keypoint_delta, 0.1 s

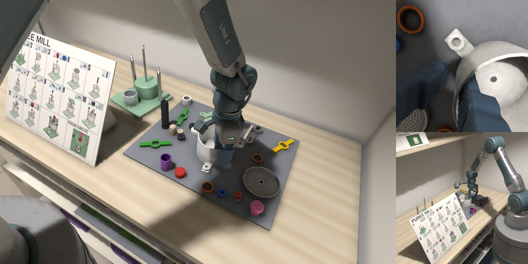R 92 495 446, 1 100 1, -15 -1 99, 19. Base. Camera 546, 4 68 73, 100 -6 0

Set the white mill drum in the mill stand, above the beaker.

R500500500497500518503500481 B500500500
